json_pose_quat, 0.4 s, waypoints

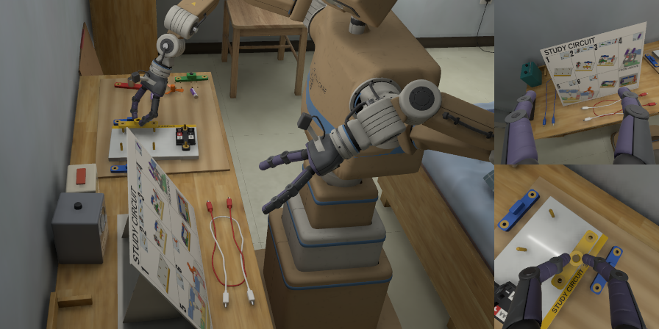R 567 -199 68, 43 21 -88, 52 -85 5, 16, tips 0 -17 145, 0 16 146. L 324 444 327, 81 -4 -58, -14 -98 -12, 126, tips 0 75 146, 0 -74 147. Base. Camera 528 1270 1016, -15 -78 -60, -99 15 5
{"right": {"position": [0.567, -0.199, 0.068], "rotation": [0.043, -0.932, -0.268, -0.242], "gripper": 0.016, "thumb": [0.000, -0.017, 0.145], "index": [0.000, 0.016, 0.146]}, "left": {"position": [0.324, 0.444, 0.327], "rotation": [0.023, -0.885, 0.093, -0.456], "gripper": 0.126, "thumb": [0.000, 0.075, 0.146], "index": [0.000, -0.074, 0.147]}, "base": [0.000, 0.000, 0.000]}

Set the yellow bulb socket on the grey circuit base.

{"right": {"position": [0.567, -0.199, 0.058], "rotation": [0.043, -0.932, -0.267, -0.242], "gripper": 0.002, "thumb": [0.000, 0.003, 0.135], "index": [0.000, -0.016, 0.129]}}
